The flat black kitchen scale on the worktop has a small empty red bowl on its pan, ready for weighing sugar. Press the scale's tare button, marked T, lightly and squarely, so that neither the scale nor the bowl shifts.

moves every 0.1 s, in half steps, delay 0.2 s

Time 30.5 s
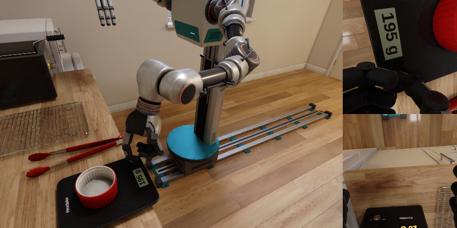C534 R428540491500600500545500411126t500425645i523574647m500574647r477574647e432497572 L476606347473594479407469481000t500500645i523489608m500488609r477489608e558559410

L506434498
L512424499e504476494
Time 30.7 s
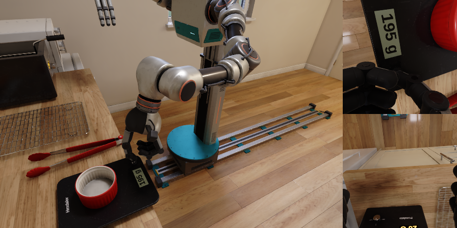C534 R428540490500600500545500411126t500425645i523574647m500574647r477574647e432497572 L477604347473594479407469481000t500500645i523489608m500488609r477489608e558559410

L520420499e508476494
L528420496
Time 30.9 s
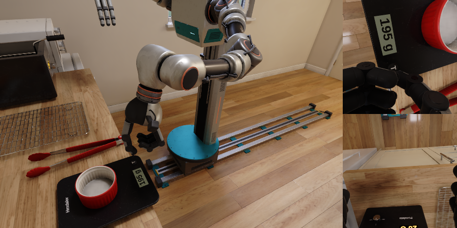C534 R428540490500600500545500411126t500425645i523574647m500574647r477574647e432497572 L477595347473594479407469481000t500500645i523489608m500488609r477489608e558556409

L534424494
L538434494
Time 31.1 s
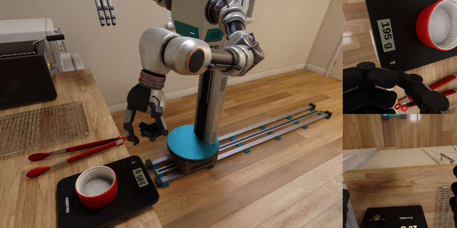C534 R428540491500600500545500411126t500425645i523574647m500574647r477574647e432497572 L480586347473594479407469481000t500500645i523489608m500488609r477489608e559553408

L542446494
L538460494
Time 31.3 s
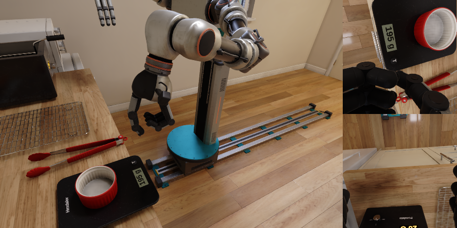C534 R428540490500600500545500411126t500425645i523574647m500574647r477574647e432497572 L484578346473594479407469481000t500500645i523489608m500488609r477489608e562550408

L528472496
L516486497
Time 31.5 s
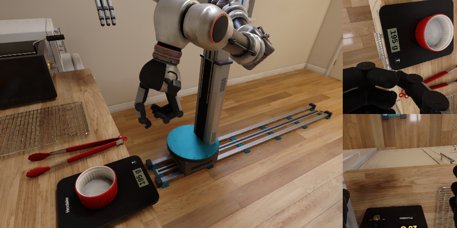C534 R428540491500600500545500411126t500425645i523574647m500574647r477574647e432497572 L489573346473594479407469480000t500500645i523489608m500488609r477489608e565547407

L504496500
hold
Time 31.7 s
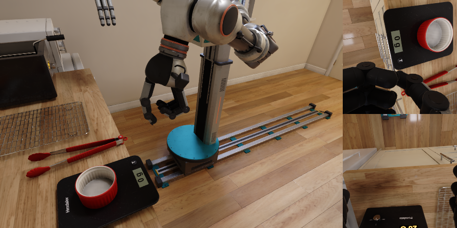C534 R428540490500600500545500411126t500425645i523574647m500574647r477574647e432497572 L492570345473594479407469481000t500500645i523489608m500488609r477489608e567546407

hold
hold
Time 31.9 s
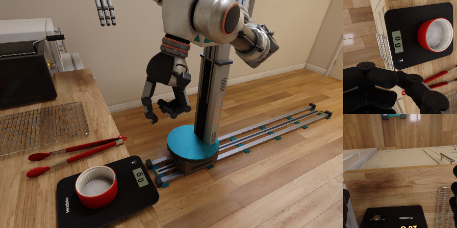C534 R428540490500600500545500411126t500425645i523574647m500574647r477574647e432497572 L492570345473594479407469481000t500500645i523489608m500488609r477489608e567545407

hold
hold
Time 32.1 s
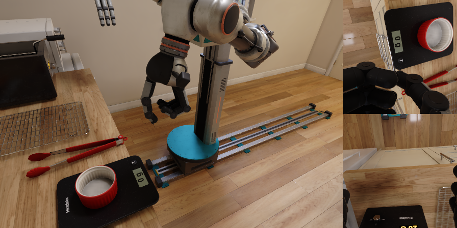C534 R428540490500600500545500411126t500425645i523574647m500574647r477574647e432497572 L492570345473594479407469481000t500500645i523489608m500488609r477489608e567545407

hold
hold
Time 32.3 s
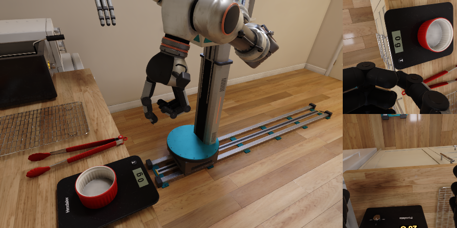C534 R428540490500600500545500411126t500425645i523574647m500574647r477574647e432497572 L492570345473594479407469481000t500500645i523489608m500488609r477489608e567545407

hold
hold
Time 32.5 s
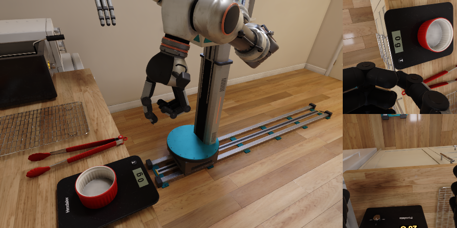C534 R428540490500600500545500411126t500425645i523574647m500574647r477574647e432497572 L492570345473594479407469481000t500500645i523489608m500488609r477489608e567545407

hold
hold
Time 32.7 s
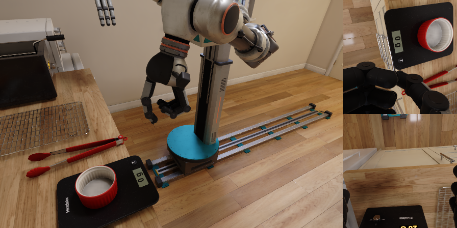C534 R428540490500600500545500411126t500425645i523574647m500574647r477574647e432497572 L492570345473594479407469481000t500500645i523489608m500488609r477489608e567545407

done
